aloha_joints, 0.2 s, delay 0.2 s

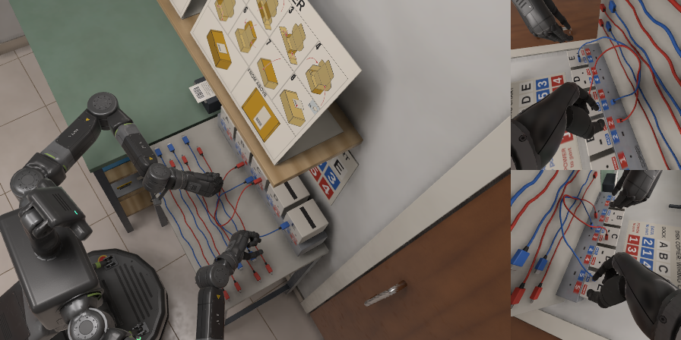R joints 102 64 -91 124 40 -47 -7, 570 -221 140, 76 -32 -56, 38 92 0, 10, tips 15 29 124, 16 65 125, 7 44 73, -10 41 63, -22 40 58. L joints 93 34 -85 120 26 -70 7, 565 49 123, 77 31 -56, -38 92 -1, 10, tips 15 -29 124, 15 -65 125, 6 -44 71, -10 -40 64, -21 -40 58. Torso joints 182. Base. Camera 269 -489 1544, 27 32 -91, 86 -50 8
[1.627, 0.587, -1.479, 2.087, 0.457, -1.226, 0.129, 0.11, 0.015, -0.029, 0.124, 0.015, -0.065, 0.125, 0.006, -0.044, 0.071, -0.010, -0.040, 0.064, -0.021, -0.040, 0.058, 1.786, 1.116, -1.591, 2.159, 0.706, -0.823, -0.120, 0.11, 0.015, 0.029, 0.124, 0.016, 0.065, 0.125, 0.007, 0.044, 0.073, -0.010, 0.041, 0.063, -0.022, 0.040, 0.058, 0.182, 0.000, 0.000, 0.000]

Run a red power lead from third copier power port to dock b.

[1.630, 0.520, -1.468, 2.072, 0.406, -1.571, 0.290, 0.11, 0.015, -0.029, 0.124, 0.015, -0.065, 0.125, 0.006, -0.044, 0.073, -0.010, -0.040, 0.065, -0.021, -0.039, 0.059, 1.744, 0.985, -1.556, 2.197, 0.519, -1.235, 0.194, 0.11, 0.015, 0.029, 0.125, 0.016, 0.065, 0.126, 0.006, 0.043, 0.073, -0.010, 0.041, 0.065, -0.021, 0.039, 0.059, 0.182, 0.000, 0.000, 0.000]
